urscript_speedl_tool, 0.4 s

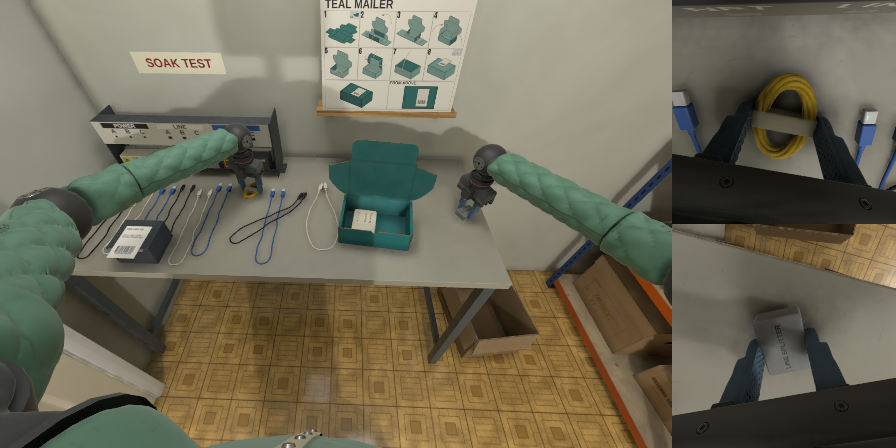R 440 716 696, 0 100 0, 41 0 -91, 38. L -309 719 816, 0 100 0, 96 0 -28, 58. Base. Head 10 48. Camera 736, 0 75 66, 100 0 0

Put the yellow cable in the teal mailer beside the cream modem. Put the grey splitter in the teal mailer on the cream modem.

speedl(in_tool([-0.002, -0.001, -0.073, 0.00, 0.00, 0.00]), a=5) # right
rq_move(185) # right
speedl(in_tool([-0.001, 0.005, -0.101, 0.00, -0.01, 0.00]), a=5) # left
rq_move(144) # left
set_base([0.000, 0.000, 0.000])
set_head([0.00, 0.00])
